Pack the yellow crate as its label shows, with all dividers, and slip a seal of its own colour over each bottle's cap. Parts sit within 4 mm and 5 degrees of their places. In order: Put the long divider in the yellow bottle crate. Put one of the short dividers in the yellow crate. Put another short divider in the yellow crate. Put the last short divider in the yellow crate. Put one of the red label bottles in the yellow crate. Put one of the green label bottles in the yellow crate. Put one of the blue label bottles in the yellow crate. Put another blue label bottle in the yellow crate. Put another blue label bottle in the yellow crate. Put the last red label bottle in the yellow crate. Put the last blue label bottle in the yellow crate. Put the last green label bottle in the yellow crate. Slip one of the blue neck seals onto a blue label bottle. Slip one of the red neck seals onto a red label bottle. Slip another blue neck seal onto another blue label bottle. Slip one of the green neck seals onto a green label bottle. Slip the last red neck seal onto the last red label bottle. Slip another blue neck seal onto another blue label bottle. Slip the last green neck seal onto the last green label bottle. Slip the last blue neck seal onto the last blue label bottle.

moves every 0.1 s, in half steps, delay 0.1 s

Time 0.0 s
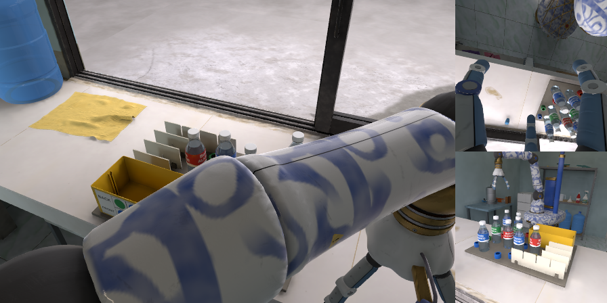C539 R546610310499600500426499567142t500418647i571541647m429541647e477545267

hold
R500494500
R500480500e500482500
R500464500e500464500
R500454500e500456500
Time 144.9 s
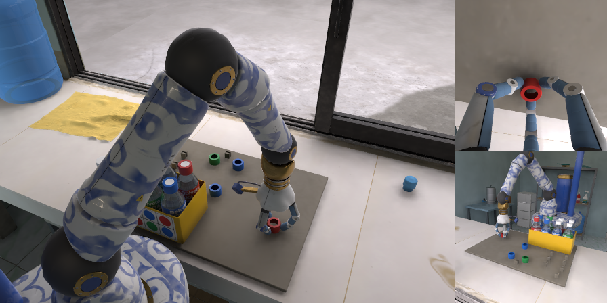C539 R522679395499600500565501576032t500477646i520512646m478512646e489552359

R482436503500496500500
R467420505500494500500
R452416508500494500500t500506498i492495497m508496497
R438420511500494500500t500507497i491495496m509495496
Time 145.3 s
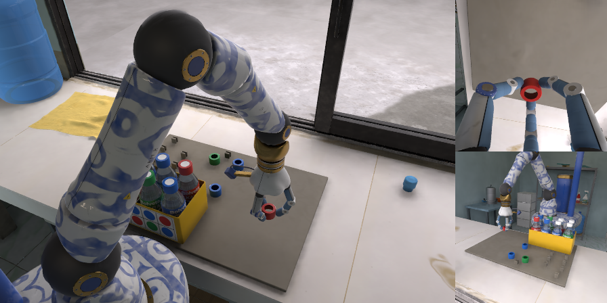C539 R517665396500600500563500577032t500477646i520512646m478512646e481545354

R431428513500494500500t500508497i490494496
R425432513499494502500
R421438514499494502500m509495496
R416442515499494502500
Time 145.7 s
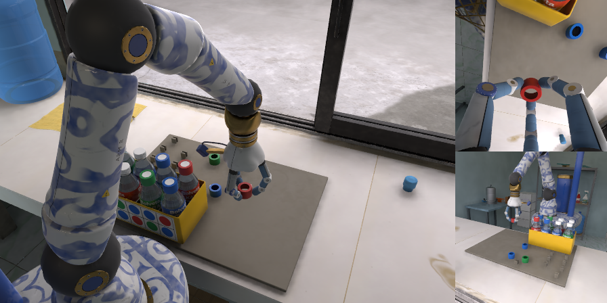C539 R500648399500600501559499581031t500477646i519512646m478512646e462535346

R414446516499492502500
R412450515499492502500
R411452517499492502500
R409456517499494502500
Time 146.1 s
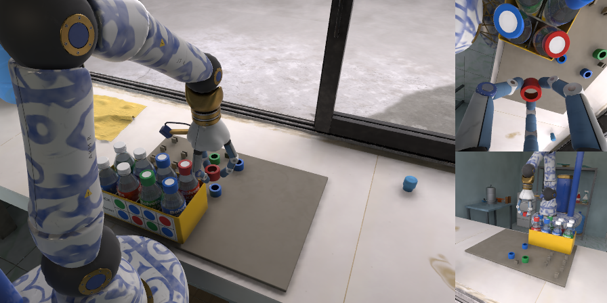C539 R483638402501600500555499583031t500477646i519512646m478512646e452532341

R407460516499494502500
R407462516499492502500
R405466517499492502500
R402470519499494502500
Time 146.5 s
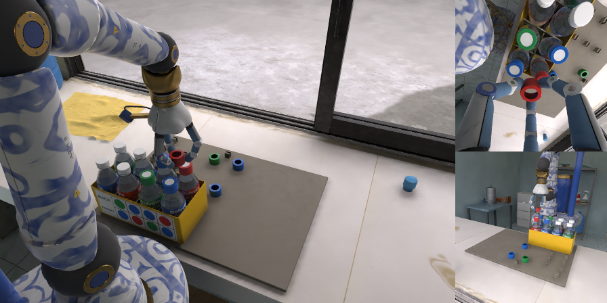C539 R463629405501600500550500586031t500477646i519512646m478512646e442530335

R402476519499494502500
R402484519499494502500
R407498518499494502500
R418512515499494502500
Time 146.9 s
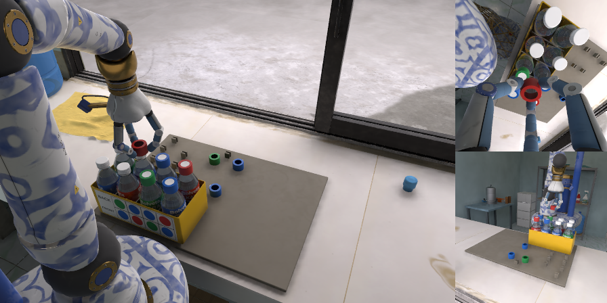C539 R440625409501600499546500589031t500477646i519512646m478512646e438530334

R447524511501496502500
R471530506
R487520502499498502500
hold
